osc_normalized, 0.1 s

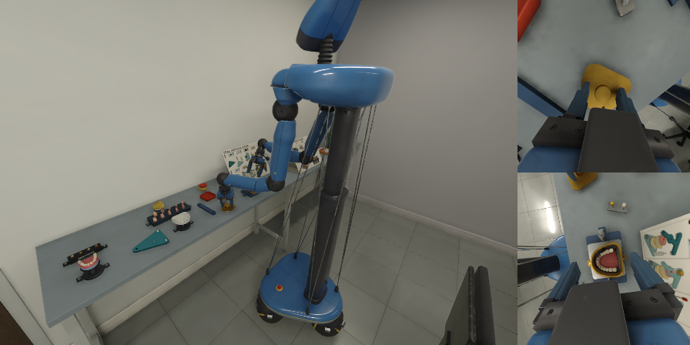R 470 6 995, 0 42 -91, 100 0 0, 94. L 435 286 875, 14 -21 -97, -81 -59 1, 50. Base. Camera -468 996 1622, 61 -68 -41, -74 -67 1

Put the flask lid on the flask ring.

[0.000, 0.000, 0.000, 0.000, 0.000, 0.000, -1.00, 0.000, 0.000, 0.000, 0.000, 0.000, 0.000, 0.59, 0.000, 0.000, 0.000]
